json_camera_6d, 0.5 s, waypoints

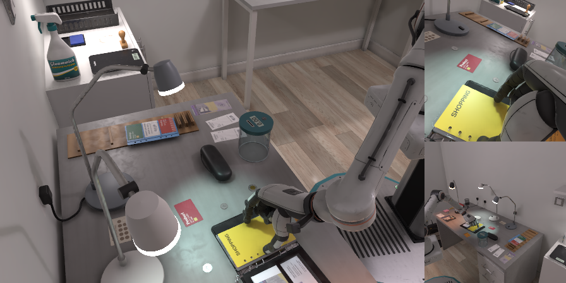R 118 235 903, -28 76 58, -46 -64 62, 48, tips 22 20 176, 21 115 178, 9 63 96, -14 59 86, -31 57 77. Base. Camera 809, -1 -75 -66
{"arm": {"position": [0.118, 0.235, 0.903], "rotation": [-0.843, 0.093, -0.530, -0.459, -0.639, 0.618], "gripper": 0.048, "thumb": [0.022, 0.020, 0.176], "index": [0.021, 0.115, 0.178], "middle": [0.009, 0.063, 0.096], "ring": [-0.014, 0.059, 0.086], "little": [-0.031, 0.057, 0.077]}, "base": [0.000, 0.000, 0.000]}

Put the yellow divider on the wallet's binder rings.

{"arm": {"position": [0.118, 0.235, 0.905], "rotation": [-0.850, 0.089, -0.519, -0.460, -0.607, 0.649], "gripper": 0.051, "thumb": [0.022, 0.015, 0.176], "index": [0.021, 0.118, 0.178], "middle": [0.009, 0.062, 0.104], "ring": [-0.014, 0.057, 0.091], "little": [-0.030, 0.056, 0.083]}, "base": [0.000, 0.000, 0.000]}
